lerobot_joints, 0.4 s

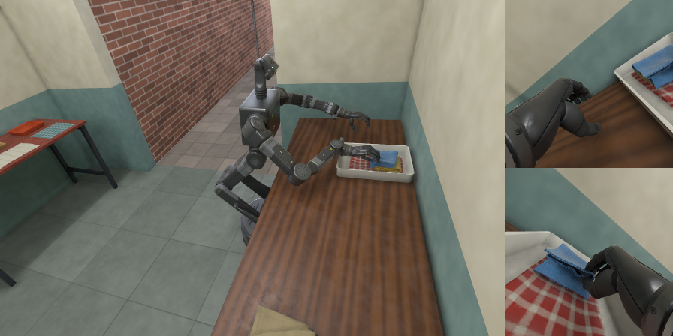R joints 53 19 -69 89 -24 -62 81, 641 -30 56, 66 3 -75, 75 0 66, 8, tips 16 39 121, 21 60 124, 4 64 124, -13 62 122, -28 64 109. L joints 47 53 -51 116 11 -58 64, 572 230 113, 50 -5 -87, -87 0 -50, 59, tips 15 -10 125, 21 -84 126, 4 -84 126, -13 -84 122, -27 -86 109. Torso joints 253. Base. Camera 499 -1392 986, -32 75 -58, 94 30 -13
{"right_j1.pos": 53.2, "right_j2.pos": 18.6, "right_j3.pos": -68.9, "right_j4.pos": 88.7, "right_j5.pos": -24.0, "right_j6.pos": -61.6, "right_j7.pos": 81.1, "right_grip.pos": 8, "right_thumb_x.pos": 16.2, "right_thumb_y.pos": 39.3, "right_thumb_z.pos": 121.1, "right_index_x.pos": 21.0, "right_index_y.pos": 59.9, "right_index_z.pos": 123.7, "right_middle_x.pos": 4.3, "right_middle_y.pos": 64.1, "right_middle_z.pos": 124.4, "right_ring_x.pos": -12.6, "right_ring_y.pos": 62.0, "right_ring_z.pos": 121.9, "right_little_x.pos": -27.8, "right_little_y.pos": 63.9, "right_little_z.pos": 109.0, "left_j1.pos": 47.3, "left_j2.pos": 53.5, "left_j3.pos": -50.9, "left_j4.pos": 116.3, "left_j5.pos": 11.0, "left_j6.pos": -57.8, "left_j7.pos": 63.7, "left_grip.pos": 61, "left_thumb_x.pos": 14.8, "left_thumb_y.pos": -10.2, "left_thumb_z.pos": 124.6, "left_index_x.pos": 21.0, "left_index_y.pos": -83.8, "left_index_z.pos": 125.8, "left_middle_x.pos": 4.1, "left_middle_y.pos": -84.1, "left_middle_z.pos": 125.6, "left_ring_x.pos": -12.6, "left_ring_y.pos": -84.2, "left_ring_z.pos": 121.7, "left_little_x.pos": -27.4, "left_little_y.pos": -86.3, "left_little_z.pos": 109.5, "t1.pos": 252.6, "forward.pos": 0.0, "left.pos": 0.0, "turn_left.pos": 0.0}

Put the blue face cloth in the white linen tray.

{"right_j1.pos": 52.7, "right_j2.pos": 18.8, "right_j3.pos": -69.0, "right_j4.pos": 89.1, "right_j5.pos": -25.0, "right_j6.pos": -61.7, "right_j7.pos": 81.6, "right_grip.pos": 0, "right_thumb_x.pos": 16.2, "right_thumb_y.pos": 43.6, "right_thumb_z.pos": 120.2, "right_index_x.pos": 21.1, "right_index_y.pos": 54.5, "right_index_z.pos": 123.0, "right_middle_x.pos": 4.3, "right_middle_y.pos": 60.0, "right_middle_z.pos": 123.4, "right_ring_x.pos": -12.6, "right_ring_y.pos": 58.2, "right_ring_z.pos": 121.9, "right_little_x.pos": -27.9, "right_little_y.pos": 59.5, "right_little_z.pos": 109.0, "left_j1.pos": 47.3, "left_j2.pos": 53.5, "left_j3.pos": -50.9, "left_j4.pos": 116.3, "left_j5.pos": 11.0, "left_j6.pos": -57.8, "left_j7.pos": 63.7, "left_grip.pos": 61, "left_thumb_x.pos": 14.9, "left_thumb_y.pos": -10.0, "left_thumb_z.pos": 124.6, "left_index_x.pos": 21.0, "left_index_y.pos": -83.9, "left_index_z.pos": 125.8, "left_middle_x.pos": 4.1, "left_middle_y.pos": -84.3, "left_middle_z.pos": 125.7, "left_ring_x.pos": -12.6, "left_ring_y.pos": -84.4, "left_ring_z.pos": 121.8, "left_little_x.pos": -27.4, "left_little_y.pos": -86.2, "left_little_z.pos": 109.5, "t1.pos": 252.6, "forward.pos": 0.0, "left.pos": 0.0, "turn_left.pos": 0.0}
